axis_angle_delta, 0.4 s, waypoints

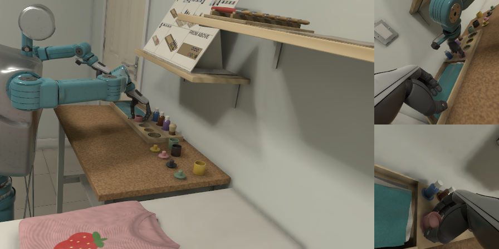R 625 51 43, 0 0 -100, 82 -57 0, 36, tips 15 20 124, 21 71 126, 4 71 125. L 526 288 122, 15 -9 -98, -85 49 -18, 23, tips 15 -28 124, 21 -65 125, 4 -66 125. Base. Camera 13 -1403 563, 49 81 -32, 87 -47 15

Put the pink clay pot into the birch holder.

right position: 0.0 0.0 0.0; gripper: 5.7; thumb: 0.0 -1.0 0.0; index: 0.0 1.2 0.0; middle: 0.0 1.1 0.0
left position: 0.0 0.0 0.0; gripper: 2.3; thumb: 0.0 0.0 0.0; index: 0.0 0.0 0.0; middle: 0.0 -0.1 0.0
base: 0.0 0.0 0.0
